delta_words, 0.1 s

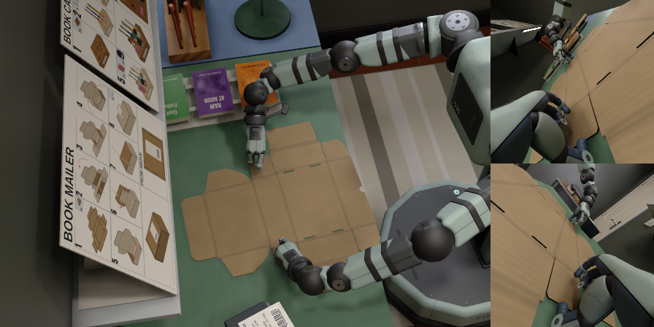R -67 1648 1097, -1 97 -24, -6 -24 -97, 29, tips 12 10 91, 13 68 91, 5 37 63, -9 33 55. L 4 1648 789, -12 97 21, 45 24 -86, 29, tips 12 -10 91, 13 -68 91, 5 -36 63, -8 -34 56. Base. Camera 1653, -6 83 55, 100 7 0

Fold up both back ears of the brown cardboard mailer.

R right 2 down 3 near 7 tipaway 0 close 1t501501500m500500500r500500501 L left 1 down 4 away 7 tipaway 1 close 1t501500500i500500500m500500500r500500500 B500500500
